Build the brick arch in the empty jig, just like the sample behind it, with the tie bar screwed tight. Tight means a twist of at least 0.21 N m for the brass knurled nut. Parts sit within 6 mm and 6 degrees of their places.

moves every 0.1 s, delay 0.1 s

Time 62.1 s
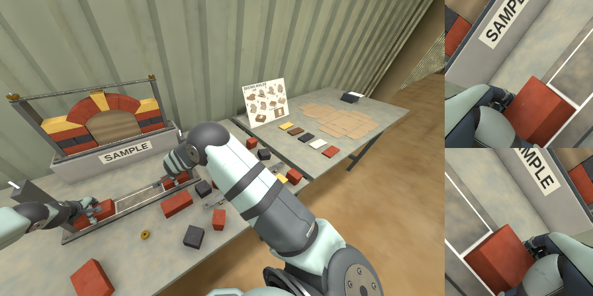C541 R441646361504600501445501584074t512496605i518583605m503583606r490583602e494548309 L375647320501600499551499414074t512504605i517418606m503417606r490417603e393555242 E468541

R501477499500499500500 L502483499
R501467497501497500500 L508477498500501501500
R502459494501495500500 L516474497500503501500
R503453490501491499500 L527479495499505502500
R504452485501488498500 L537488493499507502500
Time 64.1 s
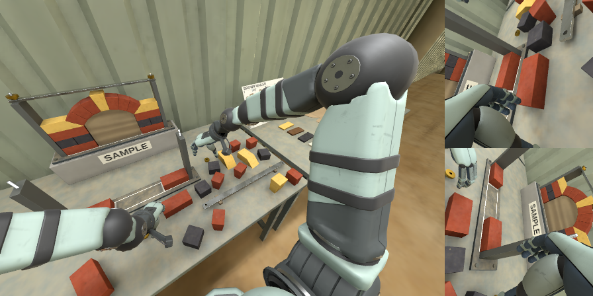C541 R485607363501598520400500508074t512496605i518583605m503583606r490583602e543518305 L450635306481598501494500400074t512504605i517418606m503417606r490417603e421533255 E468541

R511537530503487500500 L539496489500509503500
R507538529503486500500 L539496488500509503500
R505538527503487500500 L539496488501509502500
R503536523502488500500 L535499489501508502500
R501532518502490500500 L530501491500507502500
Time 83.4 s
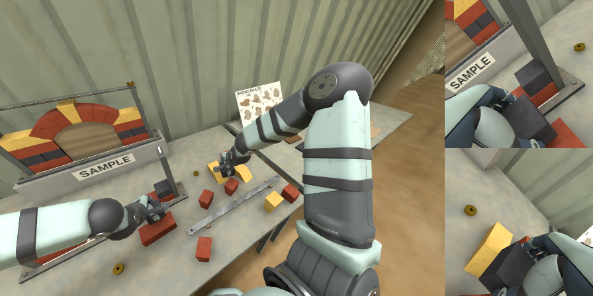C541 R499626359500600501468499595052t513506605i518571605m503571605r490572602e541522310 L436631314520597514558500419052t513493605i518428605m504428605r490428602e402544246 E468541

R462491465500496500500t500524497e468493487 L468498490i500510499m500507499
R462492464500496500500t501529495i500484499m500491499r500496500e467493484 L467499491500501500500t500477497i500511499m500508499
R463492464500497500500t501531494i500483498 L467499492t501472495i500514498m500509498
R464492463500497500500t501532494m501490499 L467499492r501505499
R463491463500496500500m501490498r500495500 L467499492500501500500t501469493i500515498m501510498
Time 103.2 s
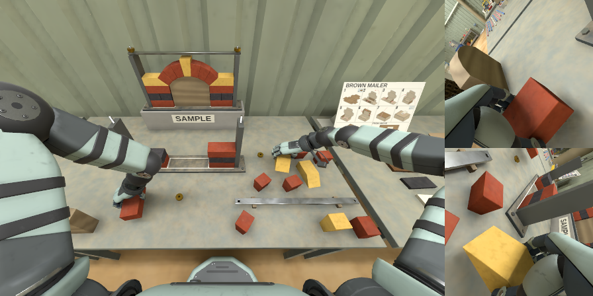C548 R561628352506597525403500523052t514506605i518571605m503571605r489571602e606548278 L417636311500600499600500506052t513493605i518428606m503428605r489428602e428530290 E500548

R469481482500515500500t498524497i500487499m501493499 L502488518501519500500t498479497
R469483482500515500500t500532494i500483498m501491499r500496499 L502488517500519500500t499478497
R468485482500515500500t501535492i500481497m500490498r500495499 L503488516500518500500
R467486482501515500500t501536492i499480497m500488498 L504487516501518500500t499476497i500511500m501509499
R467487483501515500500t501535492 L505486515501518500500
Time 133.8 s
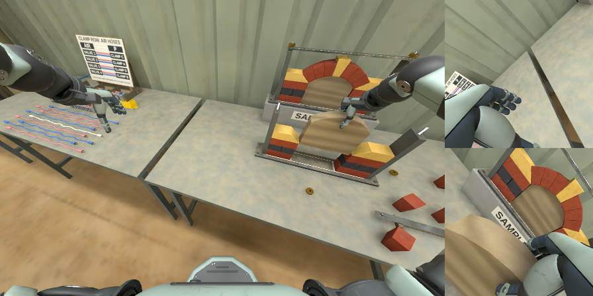C548 R609587363500600501530499595038t512513605i518564606m504564606r490565602e602534270 L419570341499600499499499400074t513504605i518417606m503417606r490417602e398522251 E500548

R499507498
R499512498
R499516498
R499519498
R498521498t502525494
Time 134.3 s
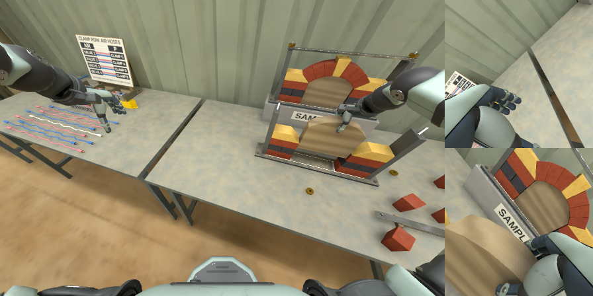C548 R609594363500600501530499595038t512513605i518564606m504564606r490565602e605537271 L419570341499600499499499400074t513504605i518417606m503417606r490417602e398522251 E500548

R499521498e506512505
R499521498
R499520498
R499518498t502527493m500492498
R499514499
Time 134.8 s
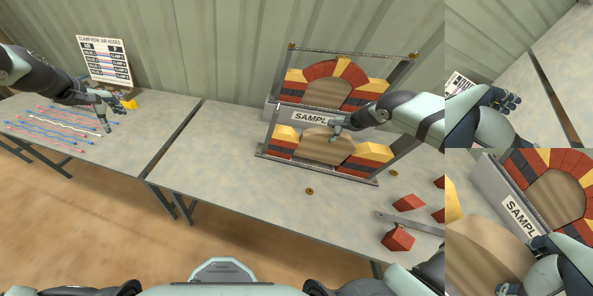C548 R609609363500600501530499595038t513513605i518564606m504564606r490564602e608543272 L419570341499600499499499400074t513504605i518417606m503417606r490417602e398522251 E500548

R499511498
R499507498
R499504498
R499501499
R499499499
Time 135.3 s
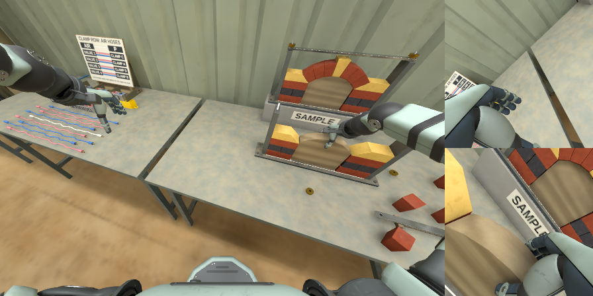C548 R609614364500600501530499595038t513513605i518564606m503564606r490564602e608545273 L419570341499600499499499400074t513504605i518417606m503417606r490417602e398522251 E500548

hold
hold
R499500499t500520496i500488498m500494498
R499501499t500507499i500496499m500498499r500499500
Rt500499500i500501500m500501500r500501500
hold
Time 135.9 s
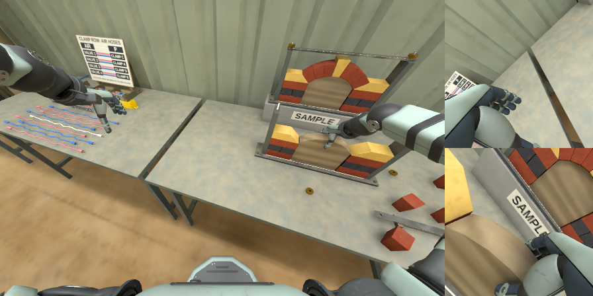C548 R609615364500600501530499595042t513511605i518566606m503565606r490565602e609545274 L419570341499600499499499400074t513504605i518417606m503417606r490417602e398522252 E500548

Ri500501500m500501500r500502500
Rt501500500i500501500m500501500
Rt500498500i500503500m500503500r500504500
Rt500494500i500506500m500506500r500506500
Rt500492500i500509500m500509500r500509500
Rt500493500m500508500r500508500
Rr500505500
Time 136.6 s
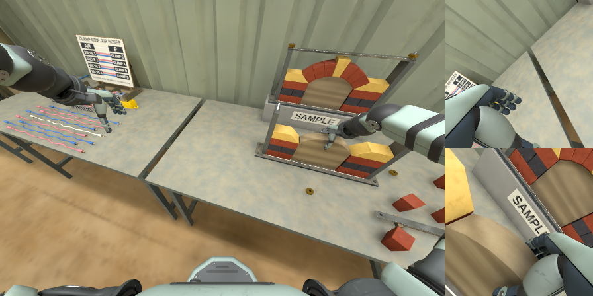C548 R609615364500600501530499595057t513504605i518574606m503574606r489574602e609545274 L419570341499600499499499400074t513504605i518417606m503417606r490417602e398522251 E500548

Rt499499500
hold
hold
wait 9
Re490488504
Re483480506
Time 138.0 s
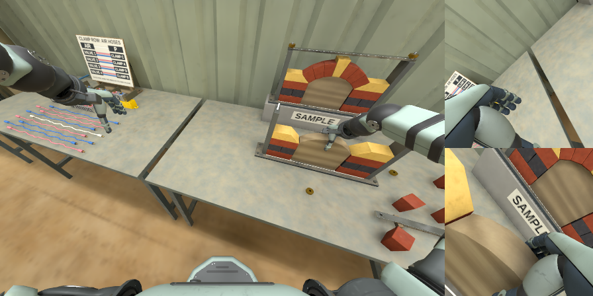C548 R609615364500600501530499595060t512503605i518575606m503576605r489576602e607543274 L419570341499600499499499400074t513504605i518417606m503417606r490417602e398522251 E500548

R499497499e482481507
Re481482507
Re479483508
R501499499e479486509
Re478488510
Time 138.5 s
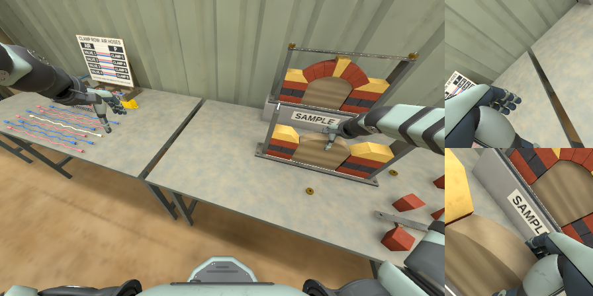C548 R609615364500600500530500595060t512503605i518575606m503576605r489576602e596533277 L419570341499600499499499400074t513504605i518417606m503417606r490417602e398522251 E500548

Re476489511
Re476491512
Re476494513
R500499499e475496513
R500499499e475498514
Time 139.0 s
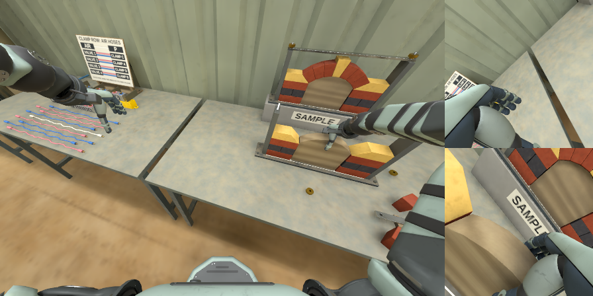C548 R609615364500600500530500595060t512503605i518575606m503576605r489576602e583528283 L419570341499600499499499400074t513504605i518417606m503417606r490417602e398522251 E500548

R500498499e475500514
Re476503514
Re476506515
R500499499e477508515
R500498499500500499500t500498500i500503500m500502500r500502500e478510514
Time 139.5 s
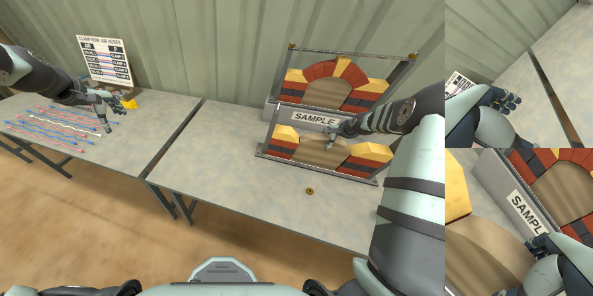C548 R609615364500600500530500595060t512503605i518575606m503576605r489576602e570529291 L419570341499600499499499400074t513504605i518417606m503417606r490417602e398522251 E500548

R500491499t500494500i500506500m500506500r500506500e485504507
R500481499t500494500i500507500m500507500r500507500e494495498
R502470495501501501500m500505500e497488491
R504463489501503501500
R510467476500507501500
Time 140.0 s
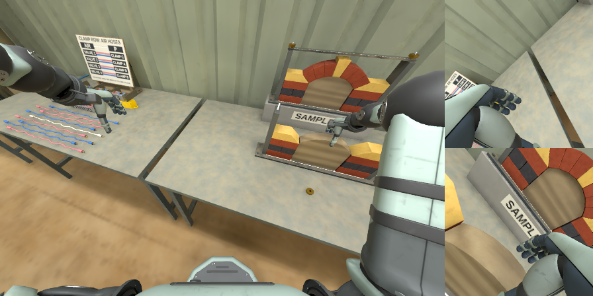C548 R611601360500600501533499594073t512496605i518583606m503583606r489583602e564525288 L419570341499600499499499400074t513504605i518417606m503417606r490417602e398522251 E500548

R517476462501511502500
R522486454501513503500e497484481
R525494453501514503500e499488485
R529499455501514502500
R532502456501514502500
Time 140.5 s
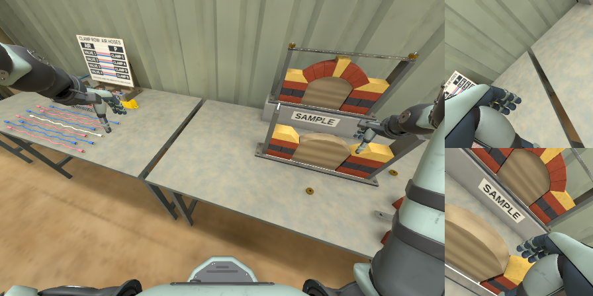C548 R625596336496600504557499582074t512496605i518583606m503583606r489583602e564516278 L420570341499600499499499400074t513504605i518417606m503417606r490417602e399522252 E500548

R536506461502514502500
R541508467502514502500
R545510472502514502500
R547512476502514502500
R547514479502514502500
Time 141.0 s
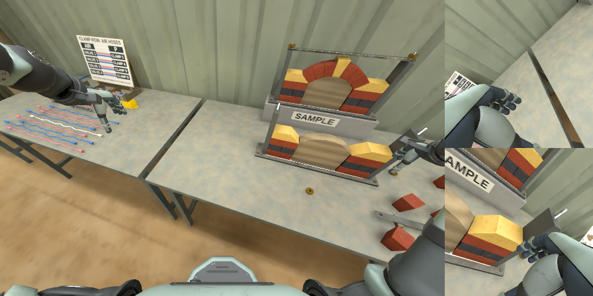C548 R648601321493599510577499564074t512496605i518583606m503583606r489583602e579518273 L419570341499600499499499400074t513504605i518417606m503417606r490417602e398522252 E500548

R546514482502514501500
R546514482502514501500
R545513482502514501500
R547513480503514501500
R547512479503514501500
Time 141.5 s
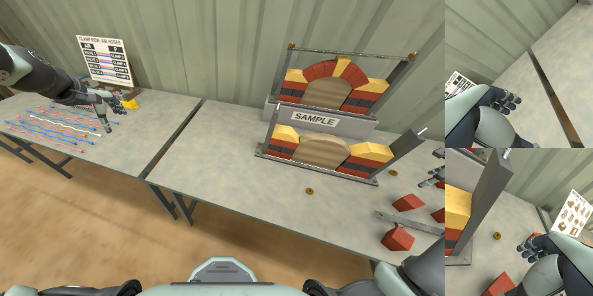C548 R672608312493599515590499544074t512496605i518583606m503583606r489583602e597528271 L419570341499600499499499400074t513504605i518417606m503417606r490417602e398522252 E500548

R547513480503514501500
R546514481503514500500
R544516482503514500500
R543518483503514500500
R538520486502512500500
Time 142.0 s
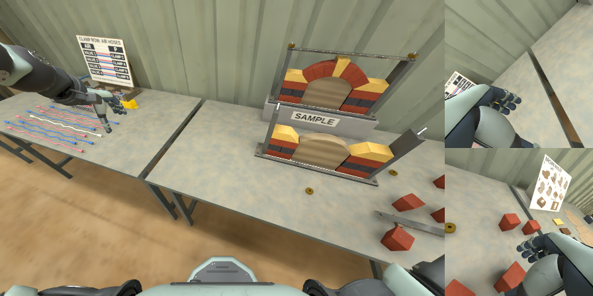C548 R698618303496597522598500518074t512496605i518583606m503583606r489583602e613545265 L419570342499600499499499400074t513504605i518417606m503417606r490417602e398522252 E500548

R532521488502511500500
R521518492502508500500
R511515494501504499500
R504508497501502499500
hold
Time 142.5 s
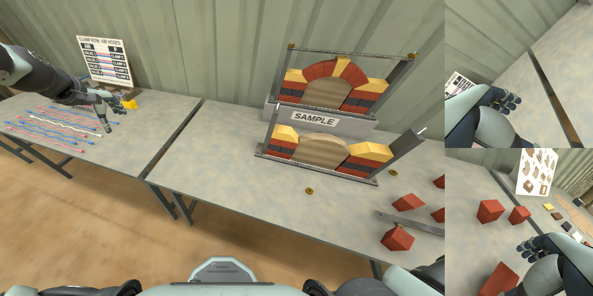C548 R709627300498597525600500505074t512496605i518583606m503583606r489583602e620560262 L419570342499600499499499400074t513504605i518417606m503417606r490417602e398522252 E500548

hold
hold
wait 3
R498498499
hold
hold
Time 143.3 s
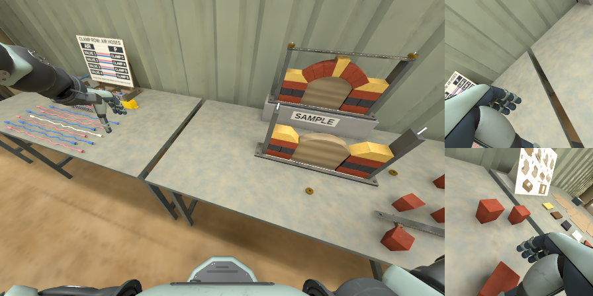C548 R709627300499597525600500505074t512496605i518583606m503583606r489583602e620560262 L419570342499600499499499400074t513504605i518417606m503417606r490417602e398522252 E500548

hold
R498504499t500501500i500498500m500498500r500498500
R498511499t500502500i500499500m500499500r500497500
R498519498t501513501i500493501m500496500
R499525498t500501500i500499500m500498500
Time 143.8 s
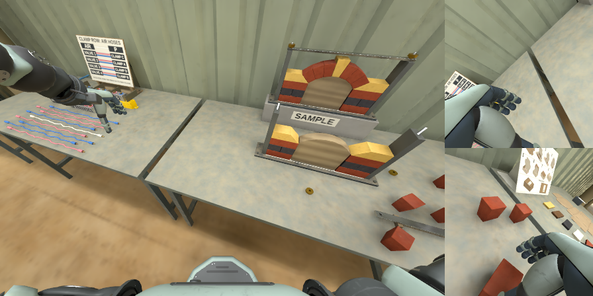C548 R709634300498597525600500505065t513502605i518579606m503580606r489581602e620563263 L419570342499600499499499400074t513504605i518417606m503417606r490417602e398522252 E500548

R499522498t500505501i500497501
R499515498t500513500i500492500m500495500r500495500
R499509499t500499499i500500499m500497500r500498500
R498505499t500498499i500498499m500495500r500495500
Rt500490499i500505499m500495500r500494500
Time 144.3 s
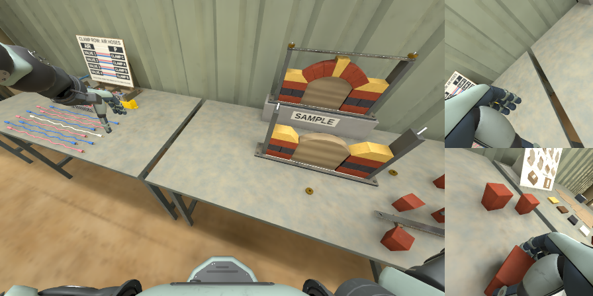C548 R709641300498597525600500505059t513505605i518577606m503576606r489577602e621569263 L419570342499600499499499400074t513504605i518417606m503417606r490417602e398522252 E500548

R499500499i500504500m500499500r500491500
Rt500513500i500493501m500497500r500496500
Rt501530497i499483500m500494499r500497500
Rt502540493i499477498m500491498r500495499
Rt502533493
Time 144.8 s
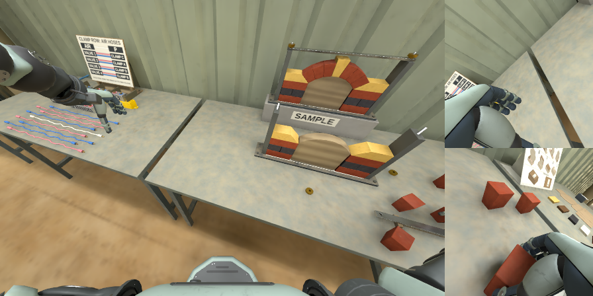C548 R709642300498597525600500505052t513508605i517573606m503573605r489572602e621569263 L419570342499600499499499400074t513504605i518417606m503417606r490417602e398522252 E500548

R499497499t502533491i500479497m500488498
R498490499r501494500
R496481500500499499500t501533492
R490471503498496499500i500480498m501490499
R482464505496493500500t500530494i500483498m501491499
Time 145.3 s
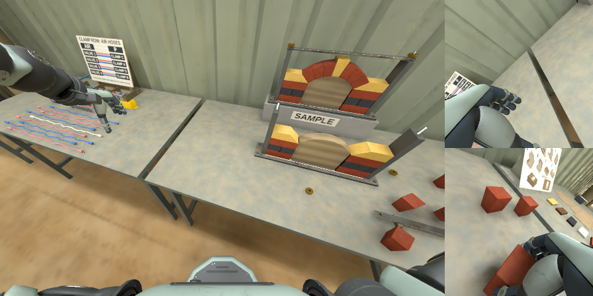C548 R706633301498597523600500509052t514508605i518573605m503572605r490571602e619562264 L419570341499600499499499400074t513504605i518417606m503417606r490417602e397522252 E500548

R471462509494491500500t500526495i500485499m501492499r500495500
R462465511493489499500t499523496i500487499m500493499r500496500
R456469514493489498500t499521497i500488499m500494499
R453473516493489498500t499520497i500489499
R451477518493488499500
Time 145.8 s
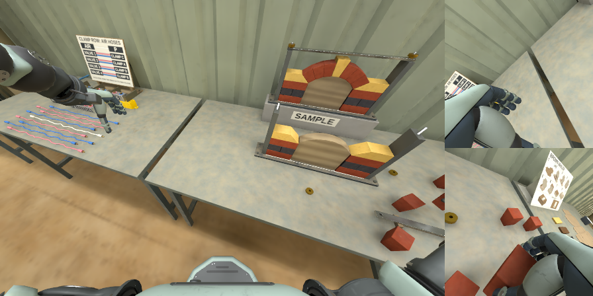C548 R684616307498599510596499529053t513507605i518573605m503572605r489572602e605538272 L419570341499600499499499400074t513504605i518417606m503417606r490417602e398522252 E500548

R452479519493488499500
R452479521494489498500t500522497
R452480521494489497500t500523497i499488500
R453480522493488497500t500524497m500493499
R453480524493488497500i500487499
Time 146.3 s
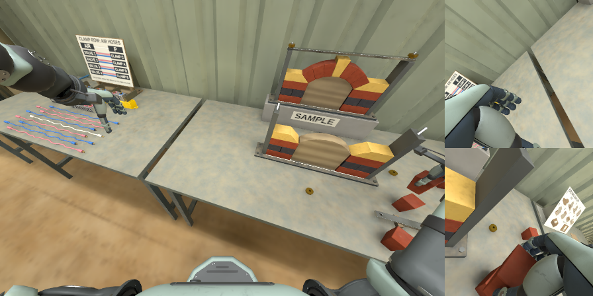C548 R658606319503600497587499550052t513507605i517573606m503572605r489572602e583524280 L419570341499600499499499400074t513504605i518417606m503417606r490417602e398522252 E500548

R454481524494489497500t500525496i500486499e458491512
R455481524494489497500t500530494i500483498m501491499r501495499
R455481526494489497500t500533493i499482498
R455482527495489496500t501535491i499480497m500488498
R455484527495488495500t501535492m500488498
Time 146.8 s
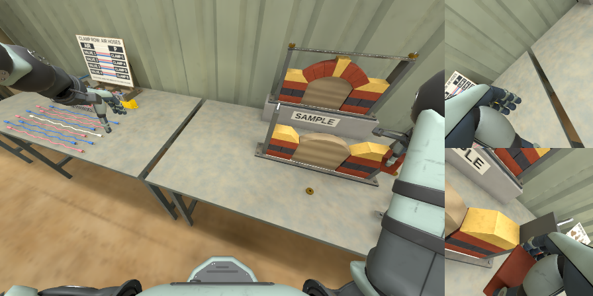C548 R636598332511599488575499566052t513507605i517572605m504572605r490572602e560520284 L419570341499600499499499400074t513504605i518417606m503417606r490417602e398522251 E500548

R454485527495488495500
R454487528495489496500t501531493i500482498m500489498
R455489529495489495500t500529494i500484498m500490498
R456492530496488495500t500526496i500486499m500491499r500496500
R455496531496488495500t500524496i500487499m501492499e478506502
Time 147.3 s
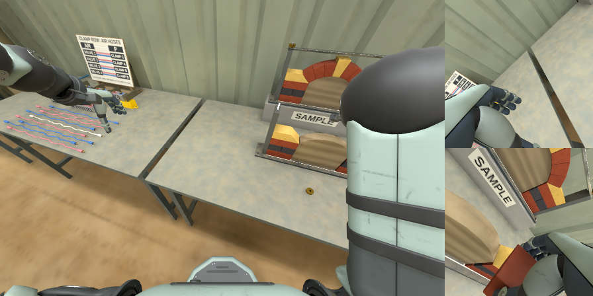C548 R611592347524596483559500581052t513507605i518572605m503572605r490571602e541522285 L420570341499600499499499400074t513504605i518417606m503417606r490417602e399522251 E500548

R456499531496489495500t500522497i500488499m501493499e486504501
R457503531497489494500t500521497i500489499r500497500e492505502
R457508531497488494500t500522497i500488499e494508506
R459511530497489494500t500524497m500492499e496511510
R465515526498490494500t500525496i500487499r500496500e498513513
